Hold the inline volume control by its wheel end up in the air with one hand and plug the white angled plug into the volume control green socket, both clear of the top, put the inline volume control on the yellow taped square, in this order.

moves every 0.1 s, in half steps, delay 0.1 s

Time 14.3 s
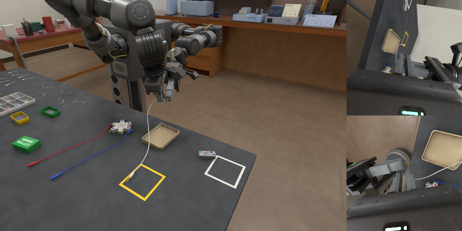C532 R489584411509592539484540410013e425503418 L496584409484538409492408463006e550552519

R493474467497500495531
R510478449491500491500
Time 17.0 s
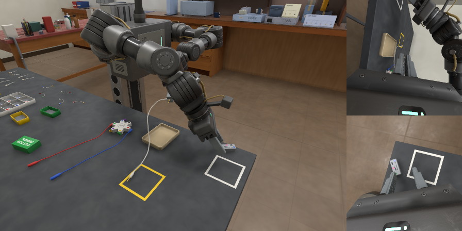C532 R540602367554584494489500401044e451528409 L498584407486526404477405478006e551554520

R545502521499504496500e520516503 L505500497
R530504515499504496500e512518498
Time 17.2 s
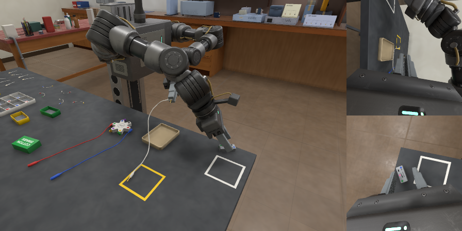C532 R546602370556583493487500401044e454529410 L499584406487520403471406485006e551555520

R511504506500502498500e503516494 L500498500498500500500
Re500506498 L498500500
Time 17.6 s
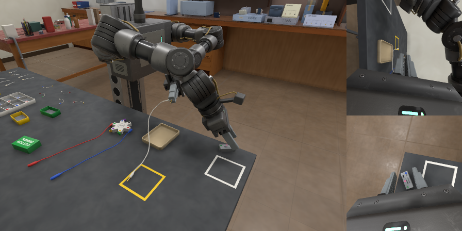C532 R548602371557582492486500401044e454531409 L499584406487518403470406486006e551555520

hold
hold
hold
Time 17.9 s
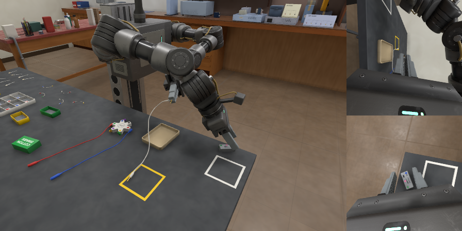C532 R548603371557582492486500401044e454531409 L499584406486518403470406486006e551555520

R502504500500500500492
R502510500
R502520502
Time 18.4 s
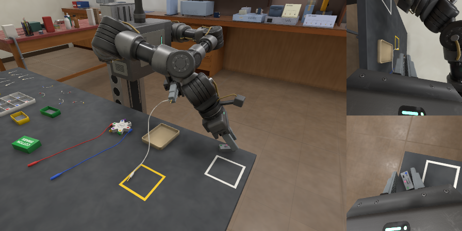C532 R548606371557582492486500401036e455533409 L499584406486518403470406486006e551555520

R500518502
hold
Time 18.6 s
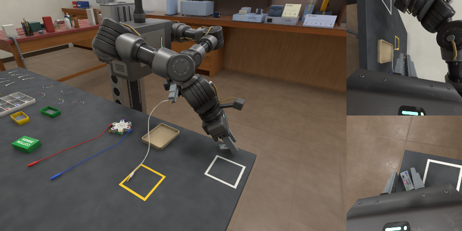C532 R549608371557582492487500401036e455534409 L499584406486518403470406486006e551555520

hold
hold
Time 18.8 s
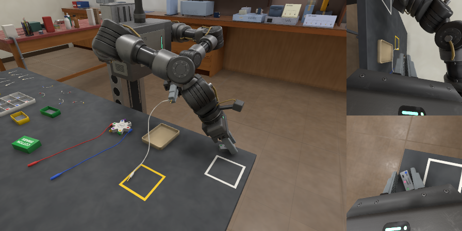C532 R548608371557582492486500401036e455534409 L499584406486518403470406486006e551555520

R500498500500500500464
hold
hold
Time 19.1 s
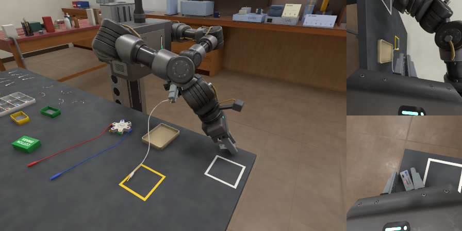C532 R548608371557582492486500401030e455534409 L499584406486518403470406486006e551555520

hold
hold
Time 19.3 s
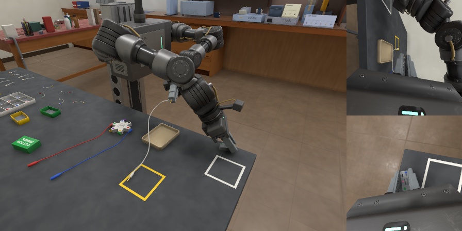C532 R548608371557582492486500401021e455534409 L499584406486518403470406486006e551555520

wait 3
R502488500
R500474500500502500500
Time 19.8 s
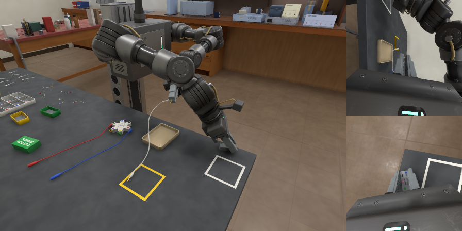C532 R548608371557582492486500401021e455534409 L499584406486518403470406486006e551555520

R488454502504512501500
R469446505508524503500
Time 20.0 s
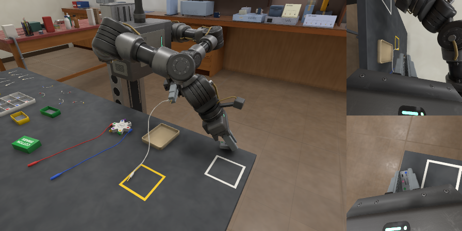C532 R548604371556582491484501401021e454532409 L499584406486518403470406486006e551555520

R442448509516546504500
R419462512521564507500
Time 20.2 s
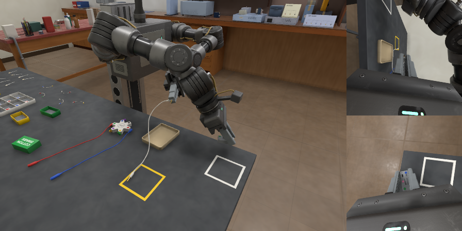C532 R543599372554583488472504404021e450527409 L499584406486518403470406487006e551555520

R401474515523582506500
R390478516524592504500e430470495
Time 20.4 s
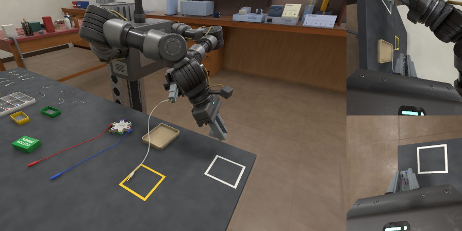C532 R534596373549585481449511415021e443523409 L499584406486518403470406487006e551555520

R386482517522596501500e432478496
R384482517520596499500
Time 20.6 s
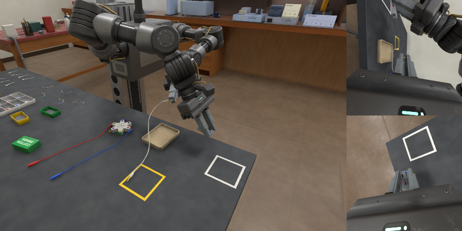C532 R524594374542587473425516436021e436521408 L499583406486518403470406487006e551555520

R384482517517596494500
R386482519511596492500
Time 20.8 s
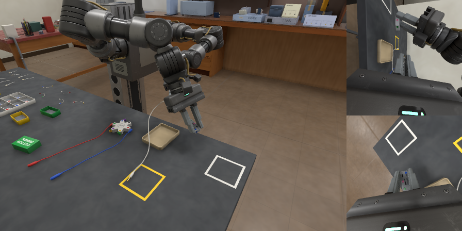C532 R513592376534588467410521463021e430519408 L499584406486518403470406486006e551555520

R395482523507590491500
R411482529505578493500
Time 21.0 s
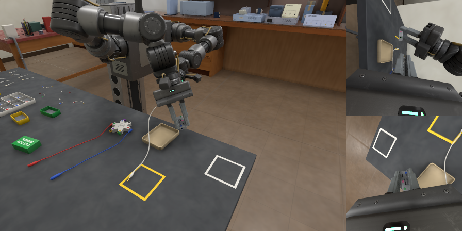C532 R503591378526588460403525491021e426517409 L499584406486518403470406487006e551555520

R438484535503556494500e489464521
R465488541501534496500e501466520
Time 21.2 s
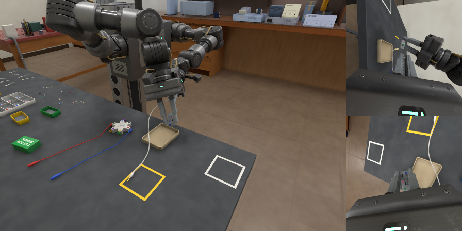C532 R496589381520588456404527512021e424514411 L499584406486518403470406487006e551555520

R488490539500516498500
R499494530
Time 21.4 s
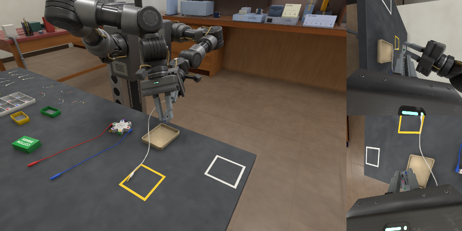C532 R494588385518588455406528518021e424511412 L499583406486518403470406487006e551555520

R502498514
R501500506
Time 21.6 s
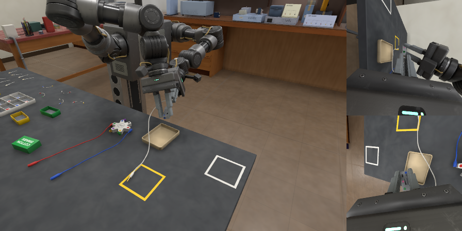C532 R494588386517588455406528518021e425510413 L499583406487518403470406487006e551555520

hold
hold
hold
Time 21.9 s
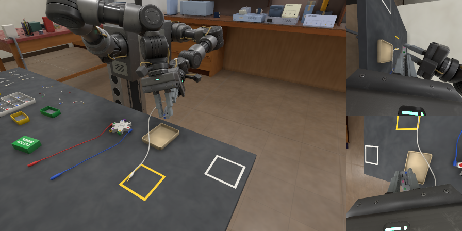C532 R494588387517588455406528518021e425510413 L499584406486518403470406487006e551555520

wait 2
L501500496
L499502492
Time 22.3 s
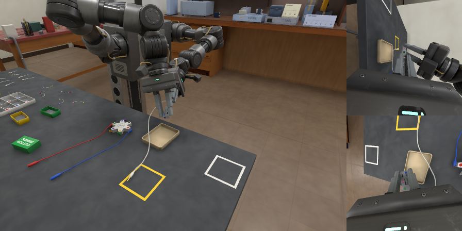C532 R494588387517588455406528518021e425510413 L499584406486518403470406486006e551555520

L500502488
L500504484502500500500
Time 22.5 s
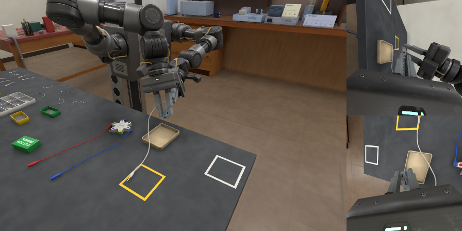C532 R494588387517588455406528518021e425510413 L499584405486518403470406486006e550555519

L500502484
L498502488
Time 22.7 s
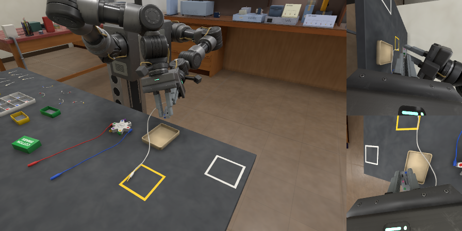C532 R494588387517588455406528518021e425510413 L499584403486519403470406486006e549556519

L498502490
L498502490
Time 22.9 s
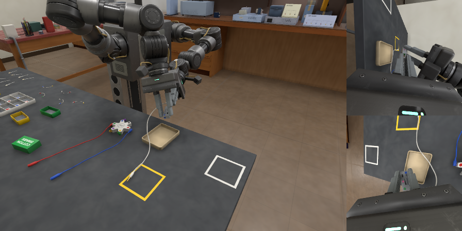C532 R494588387517588455406528518021e425510413 L498584402486519403470406486006e548556518

L500502488
L498502488
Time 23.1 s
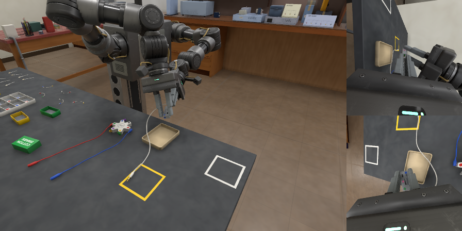C532 R494588387517588455406528518021e425510413 L498585401486519403470406486006e548556517

L498504484
L497504479
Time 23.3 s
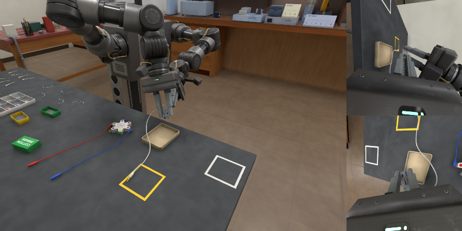C532 R494588386517588455406528518021e425510413 L498585399486519403470406486006e547557517

L497504477
L497504479
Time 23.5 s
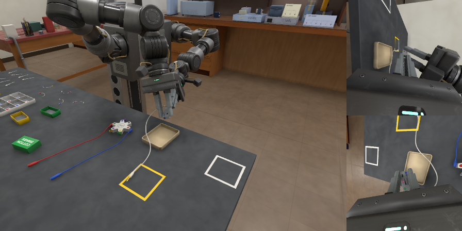C532 R494588386517587454406528519021e425510413 L498585398486519403470406486006e545557516

L497504479
L497502481498500500500
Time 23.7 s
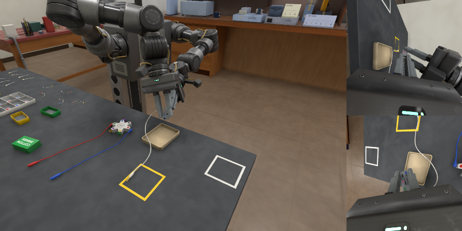C532 R494588385517587454406528519021e425510413 L498586397486519403470406486007e544558515

hold
hold
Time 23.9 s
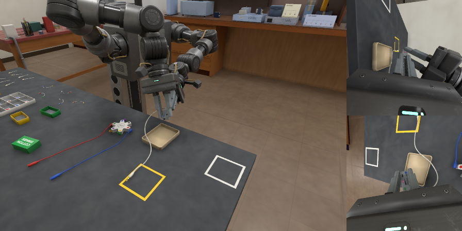C532 R494588385516587454406528519021e425510413 L498586396486519403470406486006e544558515

hold
hold
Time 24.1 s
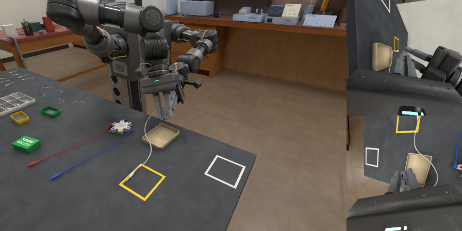C532 R494588385516587454406528519021e425510413 L498586396486519403470406486006e544558515

L501498496
L502498502
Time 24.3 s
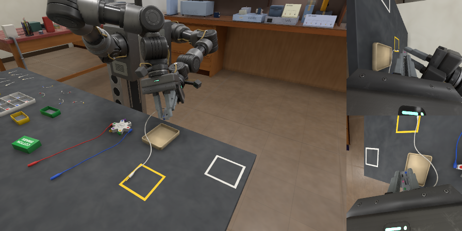C532 R494588385516587454406528519021e425510413 L498586396486519403470406486006e544558515

L503496507
L502496510
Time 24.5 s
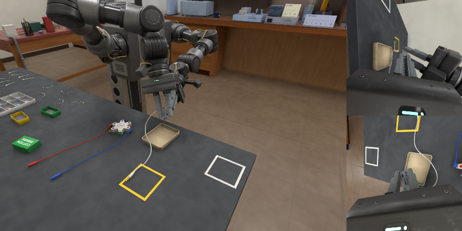C532 R494588386517587455406528518021e425510413 L498585397486519403470406486006e545558516

L501496508
L501498508
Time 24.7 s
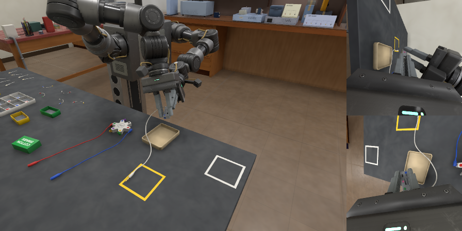C532 R494588387517588455406528518021e425510413 L498585398486519403470406486006e545558516

hold
hold
hold
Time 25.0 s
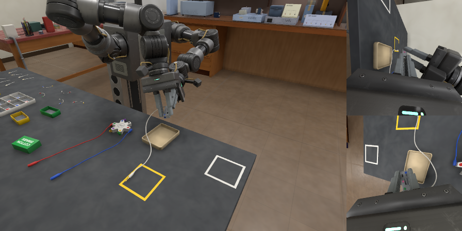C532 R495588387517588456406528518021e425510413 L498585398486518403470406486006e546558516

hold
L500500502500500500513
L500500500
hold
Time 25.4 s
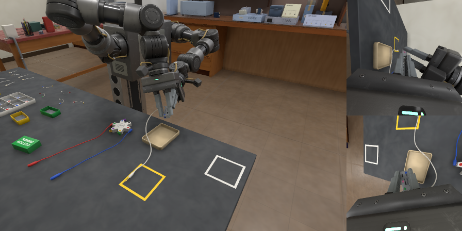C532 R495588387517588456406528518021e425510413 L498585398486518403470406486006e546558516

L501498508
R498500498 L503494523
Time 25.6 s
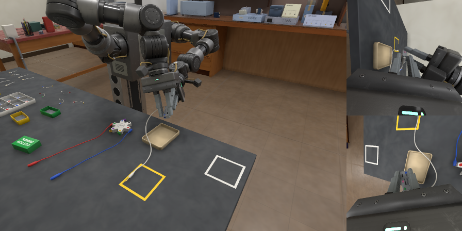C532 R494588387517588455406528518021e425510413 L498585398486519403470406486019e546558516

R496502487498500502500 L508488552e539480524
R490508470497500506500 L512484579e558472541
